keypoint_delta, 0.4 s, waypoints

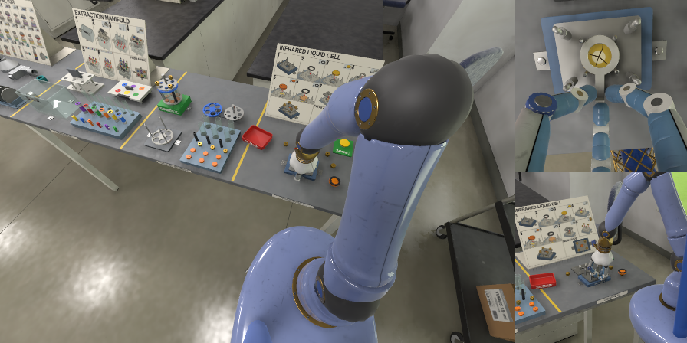R 162 657 413, 10 97 23, 61 13 -78, 12, tips 0 -14 146, 12 7 146, -12 7 146. Base. Camera 702, 0 85 53, 100 0 0

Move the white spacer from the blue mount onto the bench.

R499502500503500496498499503t500504500i497498500m504498500 B500500500
